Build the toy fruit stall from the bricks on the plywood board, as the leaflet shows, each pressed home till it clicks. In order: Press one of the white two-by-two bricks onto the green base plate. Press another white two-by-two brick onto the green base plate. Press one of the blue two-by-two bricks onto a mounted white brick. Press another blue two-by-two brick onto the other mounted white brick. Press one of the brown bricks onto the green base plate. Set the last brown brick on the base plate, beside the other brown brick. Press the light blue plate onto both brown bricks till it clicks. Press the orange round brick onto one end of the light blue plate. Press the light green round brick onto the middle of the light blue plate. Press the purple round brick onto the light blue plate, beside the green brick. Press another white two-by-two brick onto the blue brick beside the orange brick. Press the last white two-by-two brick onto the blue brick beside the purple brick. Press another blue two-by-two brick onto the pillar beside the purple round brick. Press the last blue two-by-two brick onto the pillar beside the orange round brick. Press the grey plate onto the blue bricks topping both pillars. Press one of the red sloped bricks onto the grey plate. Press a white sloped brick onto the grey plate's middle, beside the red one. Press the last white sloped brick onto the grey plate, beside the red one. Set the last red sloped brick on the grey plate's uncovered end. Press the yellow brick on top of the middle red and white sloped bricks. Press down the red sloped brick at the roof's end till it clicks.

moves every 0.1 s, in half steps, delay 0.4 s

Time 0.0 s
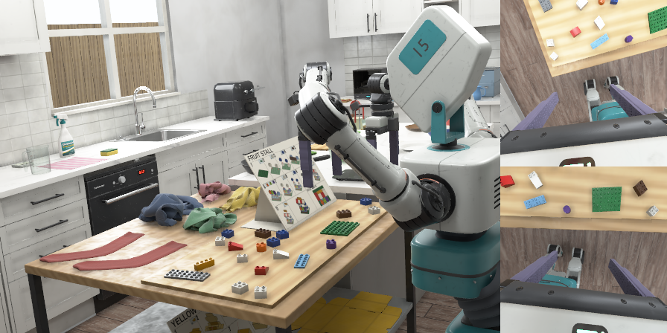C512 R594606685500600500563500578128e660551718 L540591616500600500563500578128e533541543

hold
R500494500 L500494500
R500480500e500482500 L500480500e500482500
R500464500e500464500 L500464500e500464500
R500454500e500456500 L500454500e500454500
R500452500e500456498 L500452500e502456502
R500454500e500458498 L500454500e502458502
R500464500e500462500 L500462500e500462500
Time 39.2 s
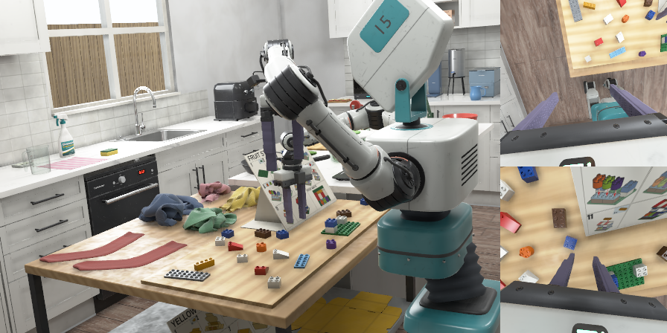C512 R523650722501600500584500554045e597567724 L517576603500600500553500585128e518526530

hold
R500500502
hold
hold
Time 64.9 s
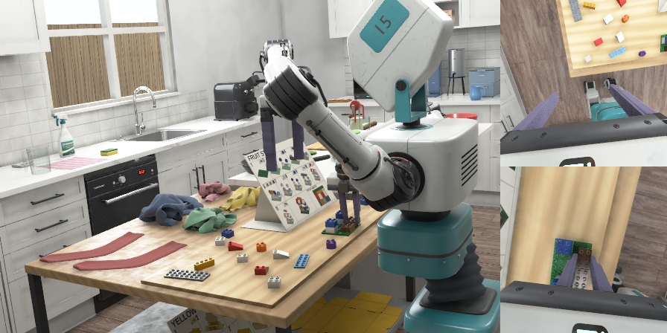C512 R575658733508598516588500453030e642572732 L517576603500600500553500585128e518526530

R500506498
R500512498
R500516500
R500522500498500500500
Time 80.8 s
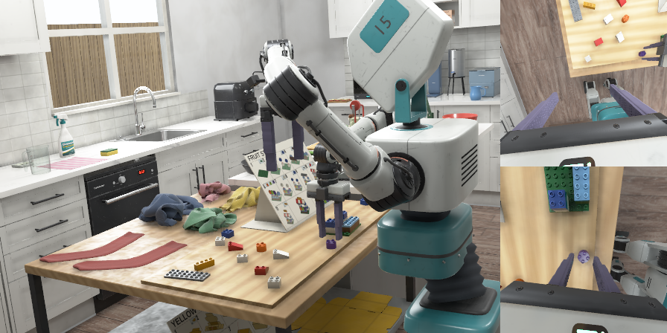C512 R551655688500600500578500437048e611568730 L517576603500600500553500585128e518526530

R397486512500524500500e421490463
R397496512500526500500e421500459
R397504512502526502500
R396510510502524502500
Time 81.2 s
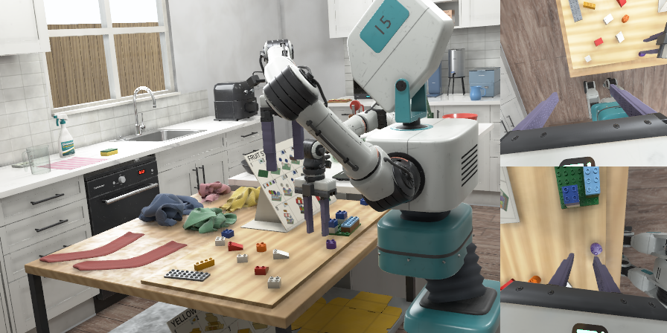C512 R536650690500600500569500428048e601566725 L517576603500600500553500585128e518526530

R396514510500524502500
R404518509500522502500
R428522508502516502500
R454522505502512502500
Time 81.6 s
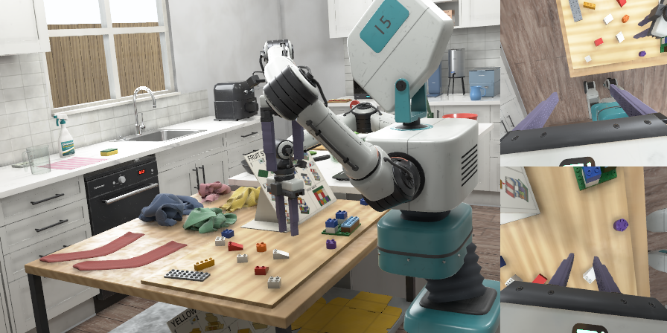C512 R513650693501600500554499416048e583568715 L517576603500600500553500585128e518526530

R478514504
hold
hold
hold
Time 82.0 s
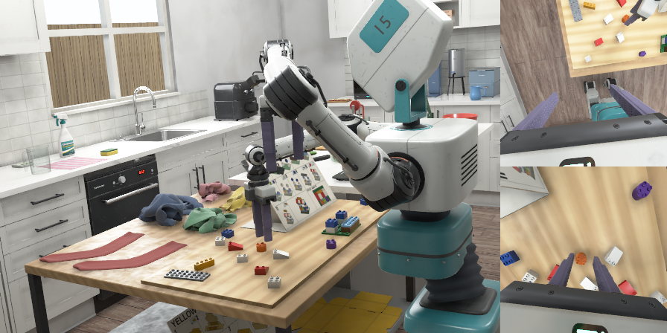C512 R498654694501600500543499410048e570575704 L517576603500600500553500585128e518526530

hold
R500512498500500502500
R500522498
R502526498
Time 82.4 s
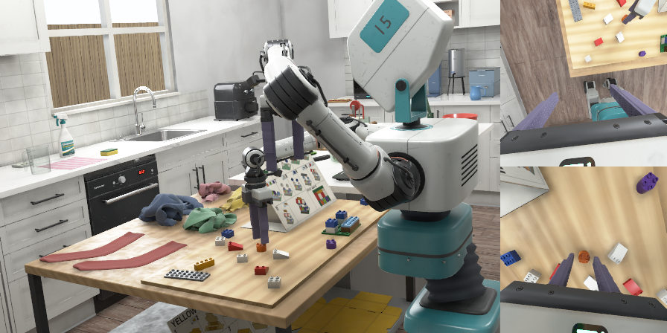C512 R497655694501600500542500409048e570575703 L517576603500600500553500585128e518526530

R500522500
R500518500
R500512500
hold
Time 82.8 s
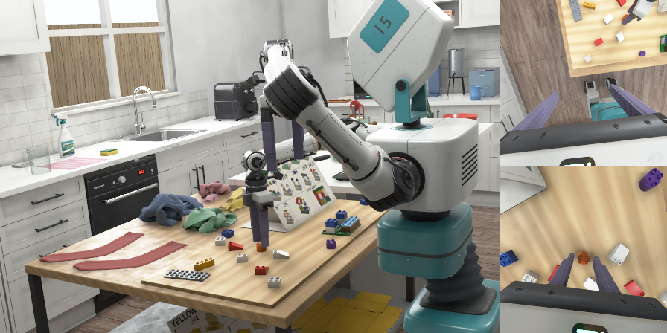C512 R497658694500600500542500409048e570577704 L517576603500600500553500585128e518526530

hold
R500500502500500500472
hold
R500500500
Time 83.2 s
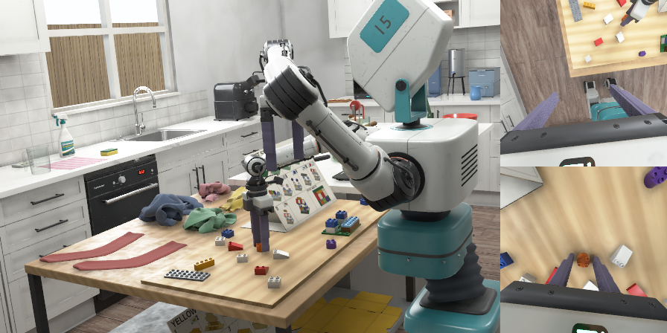C512 R497661694500600500542500409048e570578703 L517576603500600500553500585128e518526530

hold
hold
hold
R500498500
R500490500
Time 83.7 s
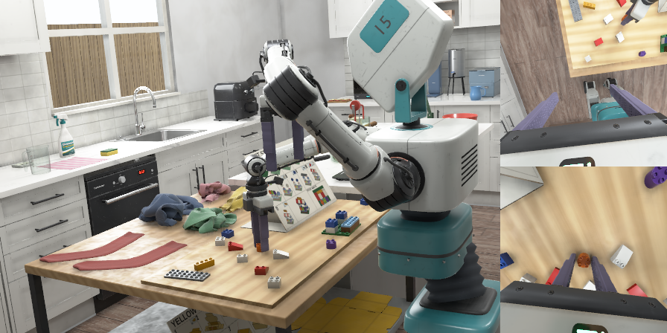C512 R497661694500600500542500409030e570578703 L517576603500600500553500585128e518526530

R500482500
R500478500
R500478500
R500486500
hold
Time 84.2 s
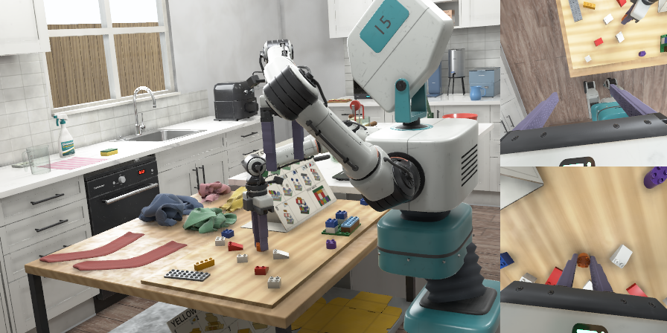C512 R497660694500600500542500409030e570577704 L517576603500600500553500585128e518526530

R500500500
hold
R504498502
R519488506500494500500
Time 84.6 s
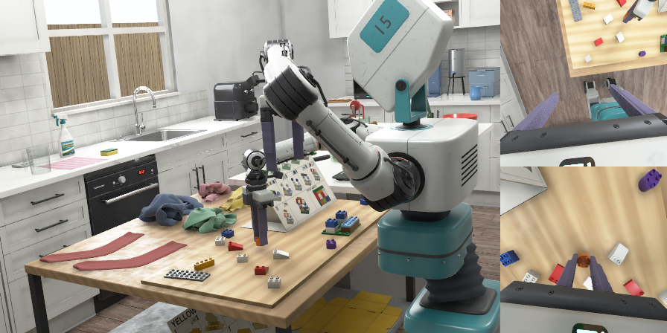C512 R497656694500600500542500409030e570576704 L517576603500600500553500585128e518526530

R538474514500488500500
R563466523500484500500
R580464529498480500500
R588466530498476498500e579468557
R592470530500476496500e582470549
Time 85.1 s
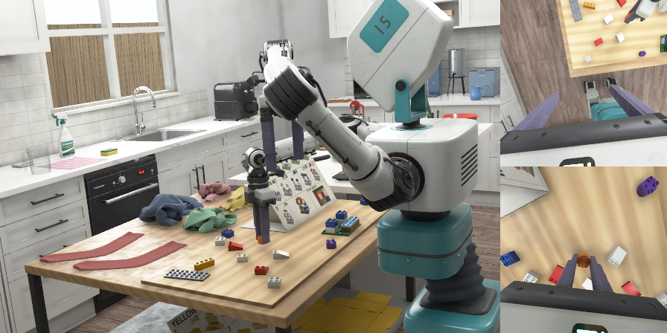C512 R501653695499600501546501411030e574573708 L517576603500600500553500585128e518526530

R592474530500478496500
R594478532500478498500
R594482534498476498500
R594490534500476498500
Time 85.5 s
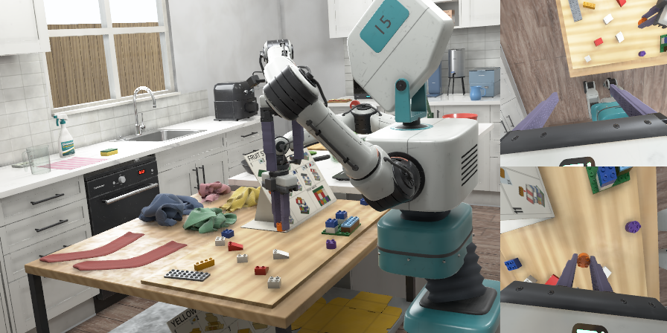C512 R519646702499600501560501420030e592566721 L517576603500600500553500585128e518526530

R594496534500476496500
R595504536500476496500
R593512538500478498500
R591520536500478498500
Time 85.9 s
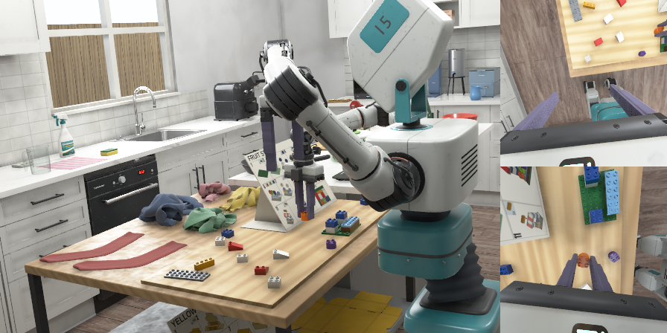C512 R540642709498600500573501432030e612565729 L517576603500600500553500585128e518526530

R580526533500480498500e583518501
R563530527500482498500
R536530516
R517530506500496498500
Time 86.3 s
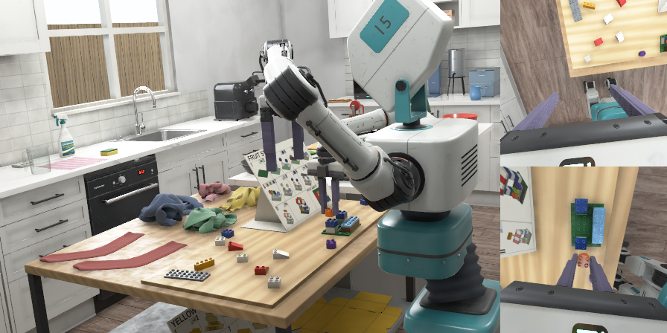C512 R560644717499600500584501445030e633570732 L517576603500600500553500585128e518526530

R504522504
R500512502
hold
hold
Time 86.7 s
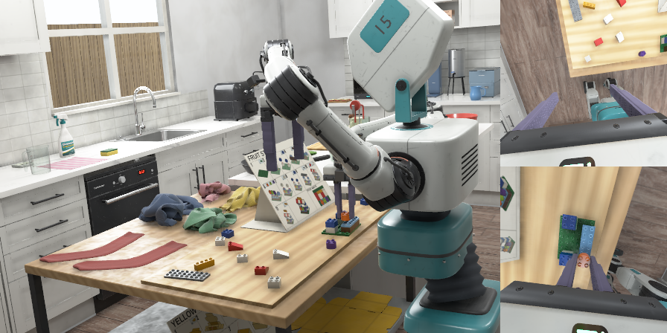C512 R569651720500600500588500453030e643573732 L517576603500600500553500585128e518526530

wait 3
R500502500
R500506500
R500510500
R500512500
R500516500
R500520500
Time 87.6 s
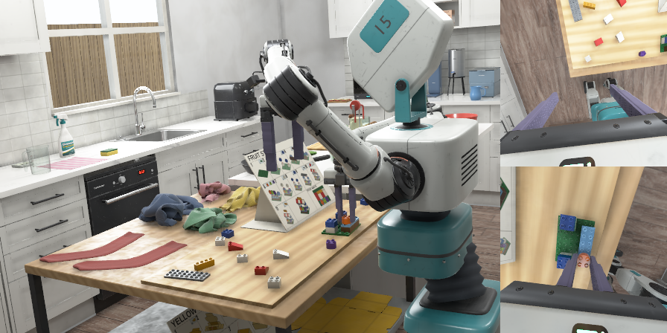C512 R569652721500600500588500453030e642573732 L517576603500600500553500585128e518526530

R500520500
R500522500
R500514500
R500504500
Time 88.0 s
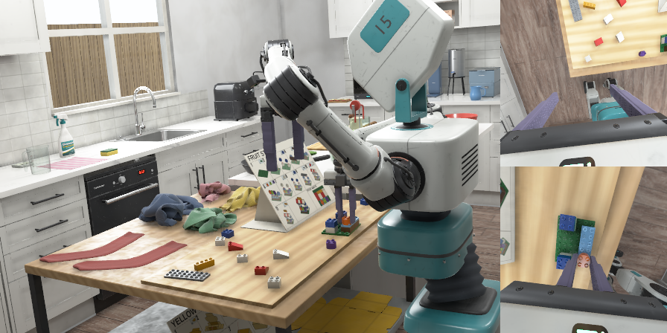C512 R569653721500600500588500453030e642573732 L517576602500600500553500585128e518526530

R500502500
hold
hold
R500502500500500500510
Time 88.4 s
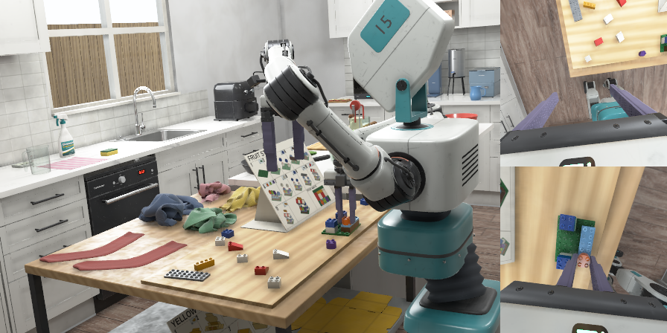C512 R569653721500600500588500453030e642574732 L517576603500600500553500585128e518526530

R500502500500500500508
hold
hold
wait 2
R500488498
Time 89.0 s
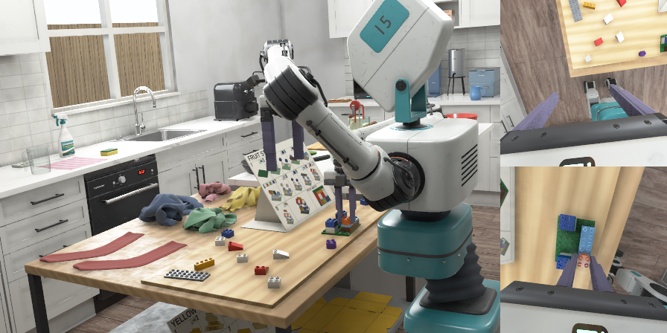C512 R569653721500600500588500453032e642574732 L517576603500600500553500585128e518526530

R500468500
R505460509
R515468524500498500500
R528480547500496500503
